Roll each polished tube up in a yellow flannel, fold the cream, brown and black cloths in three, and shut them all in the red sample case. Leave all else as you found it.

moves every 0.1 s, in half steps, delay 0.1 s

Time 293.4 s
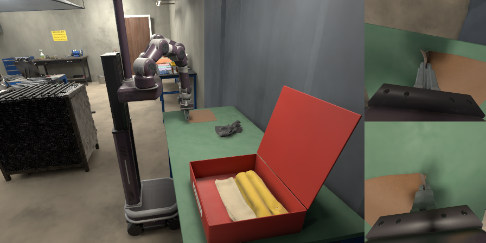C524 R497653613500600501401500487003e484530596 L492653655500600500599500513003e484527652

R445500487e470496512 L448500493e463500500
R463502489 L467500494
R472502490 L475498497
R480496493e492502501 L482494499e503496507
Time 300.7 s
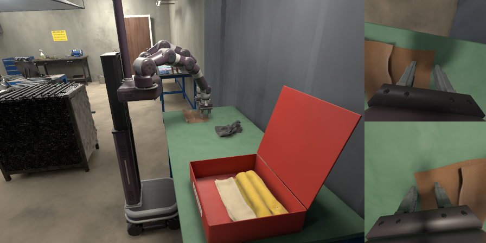C524 R536656618501600500401501487046e500547589 L530656660500600500599500513045e497538651

hold
R497506499499500498497 L499504498499500498497
R499506498
R499506498502500499497 L500504500500500500497
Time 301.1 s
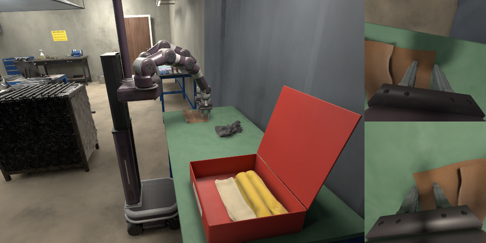C524 R535656618500600500401500487041e499547589 L530656660501600500599499512040e497538651

hold
R499506498499502498497 L499504498499500498497
hold
R499506498499500498497 L499504498499500498497
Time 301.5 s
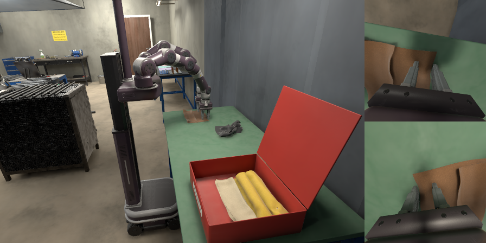C524 R535656618500600500401500487035e499547589 L530656660500600500599500512035e497538651

hold
R499506498502500499497 L499504498502498499497
hold
R501506497499500498497 L499504498499500498497
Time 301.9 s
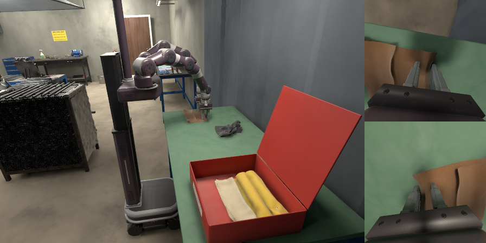C524 R535656618500600500401500487030e499547589 L530656660500600500599500513029e497538651

hold
R499506498499500498497 L499504498500500500497
R499506498502500499500
R499506498502500499497 L499504498499500498497
